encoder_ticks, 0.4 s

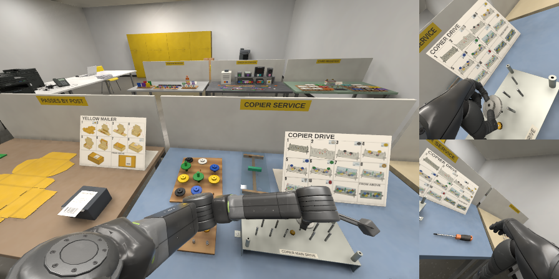R joints -31 63 45 131 57 -52 22, 406 -413 221, 42 2 -91, 91 4 42, 96, tips 15 -12 123, 21 106 124, 4 106 125, -13 107 122, -28 104 102. L joints 54 10 -57 100 16 -102 63, 500 2 104, 0 0 -100, -100 -9 0, 9, tips 18 -30 106, 19 -63 108, 6 -45 62, -10 -42 56, -22 -42 51. Torso joints 295. Base. Head 38 30. Camera 82 53 608, 66 53 -52, 62 -79 -3
1698,2763,2557,3540,2694,1454,2301,96,15,-12,123,21,106,124,4,106,125,-13,107,122,-28,104,102,2658,2161,1399,3183,2231,890,2760,9,18,-30,106,19,-63,108,6,-45,62,-10,-42,56,-22,-42,51,295,0,0,2048,2480,2388

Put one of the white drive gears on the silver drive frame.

1698,2763,2556,3540,2694,1454,2301,96,15,-12,123,21,106,124,4,106,125,-13,107,122,-28,104,102,2676,2176,1367,3185,2253,896,2794,0,18,-35,105,20,-55,104,6,-45,62,-11,-42,56,-21,-41,51,295,0,0,2048,2480,2389
